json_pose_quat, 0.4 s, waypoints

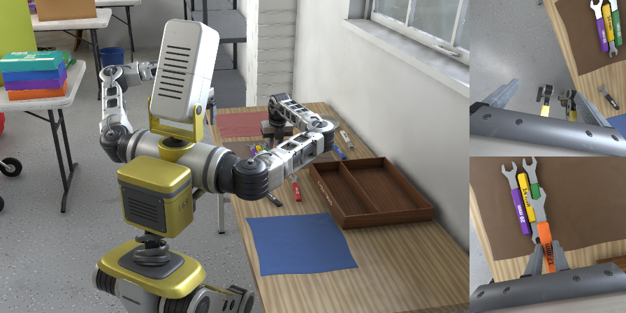R 561 -69 74, 16 12 -98, 62 -79 0, 20. L 439 187 197, 0 0 -100, 0 -100 0, 110. Base. Camera -884 -681 866, 78 42 -47, 48 -88 0
{"right": {"position": [0.561, -0.069, 0.074], "rotation": [0.033, -0.941, -0.324, -0.094], "gripper": 0.020}, "left": {"position": [0.439, 0.187, 0.197], "rotation": [0.000, -1.000, 0.000, 0.000], "gripper": 0.110}, "base": [0.000, 0.000, 0.000]}

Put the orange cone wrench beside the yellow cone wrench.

{"right": {"position": [0.590, 0.004, 0.064], "rotation": [0.034, -0.937, -0.332, -0.099], "gripper": 0.000}, "left": {"position": [0.438, 0.188, 0.197]}}
